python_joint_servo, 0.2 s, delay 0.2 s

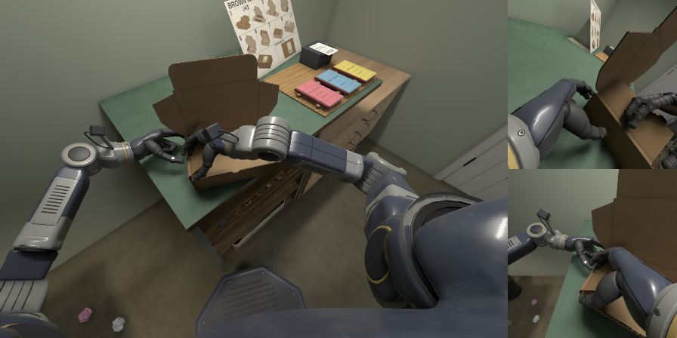R joints 36 59 -76 118 46 -60 74, 427 64 909, -8 67 -74, 97 22 10, 66, tips 15 6 125, 24 87 126, 5 87 125, -10 40 66, -21 39 59. L joints 54 53 -72 79 114 -59 7, 525 94 867, -31 -87 -38, -94 33 0, 73, tips 15 -3 124, 24 -90 125, 6 -90 125, -10 -40 66, -21 -39 60. Torso joints 446. Base. Head -14 54. Camera 102 -17 1298, 56 -15 -81, -25 -97 0
right.servo_j([0.625, 1.034, -1.335, 2.058, 0.808, -1.049, 1.294])
right.gripper.move(0.066)
right.move_thumb(0.015, 0.006, 0.125)
right.move_index(0.024, 0.087, 0.126)
right.move_middle(0.005, 0.087, 0.125)
right.move_ring(-0.010, 0.040, 0.066)
right.move_little(-0.021, 0.039, 0.059)
left.servo_j([0.946, 0.923, -1.249, 1.381, 1.984, -1.036, 0.116])
left.gripper.move(0.073)
left.move_thumb(0.015, -0.003, 0.124)
left.move_index(0.024, -0.090, 0.125)
left.move_middle(0.006, -0.090, 0.125)
left.move_ring(-0.010, -0.040, 0.066)
left.move_little(-0.021, -0.039, 0.060)
torso.move(0.446)
base.move(0.000, 0.000, 0.000)
head.move(-0.251, 0.950)

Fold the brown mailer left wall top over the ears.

right.servo_j([0.615, 1.039, -1.344, 2.040, 0.834, -1.089, 1.306])
right.gripper.move(0.052)
right.move_index(0.024, 0.088, 0.125)
right.move_middle(-0.001, 0.070, 0.123)
right.move_ring(-0.010, 0.041, 0.066)
right.move_little(-0.022, 0.039, 0.059)
left.servo_j([1.016, 0.838, -1.229, 1.476, 1.980, -0.921, 0.243])
left.move_thumb(0.015, -0.003, 0.125)
torso.move(0.445)
head.move(-0.248, 0.949)
